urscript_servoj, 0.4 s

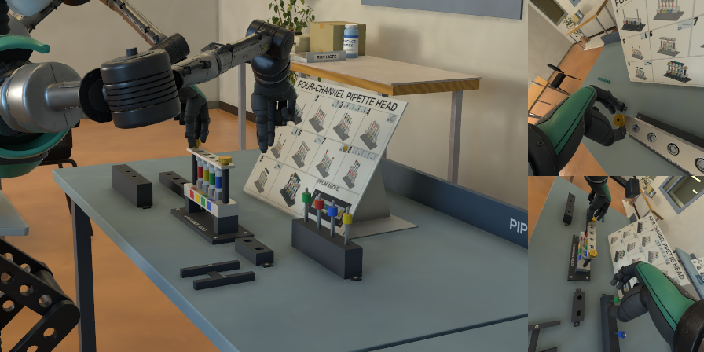R joints 122 71 -104 108 116 -62 -26, 485 -219 219, 0 1 -100, 51 86 1, 37, tips 15 20 125, 24 73 126, 6 72 125, -10 40 66, -21 39 59. L joints 139 18 -124 111 92 -85 132, 470 83 169, 1 0 -100, -64 -77 0, 34, tips 15 -23 124, 24 -72 125, 6 -71 125, -10 -41 66, -22 -39 59. Torso joints 231. Base. Camera -207 -1621 548, 43 87 -24, 90 -44 0
servoj([2.1360, 1.2360, -1.8136, 1.8795, 2.0244, -1.0846, -0.4543]) # right
rq_move(156) # right
set_thumb([0.015, 0.020, 0.125]) # right
set_index([0.024, 0.073, 0.126]) # right
set_middle([0.006, 0.072, 0.125]) # right
set_ring([-0.010, 0.040, 0.066]) # right
set_little([-0.021, 0.039, 0.059]) # right
servoj([2.4234, 0.3196, -2.1688, 1.9424, 1.6110, -1.4871, 2.3081]) # left
rq_move(165) # left
set_thumb([0.015, -0.023, 0.124]) # left
set_index([0.024, -0.072, 0.125]) # left
set_middle([0.006, -0.071, 0.125]) # left
set_ring([-0.010, -0.041, 0.066]) # left
set_little([-0.022, -0.039, 0.059]) # left
set_torso([0.231])
set_base([0.000, 0.000, 0.0000])

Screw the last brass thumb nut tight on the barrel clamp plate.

servoj([2.1372, 1.2370, -1.8129, 1.8811, 2.0248, -1.0851, -0.4532]) # right
servoj([2.3165, 0.1447, -2.1785, 1.5748, 1.9955, -1.7527, 2.7849]) # left
set_middle([0.006, -0.072, 0.125]) # left
set_ring([-0.010, -0.041, 0.067]) # left
set_little([-0.021, -0.039, 0.059]) # left
set_base([0.000, 0.000, -0.0005])
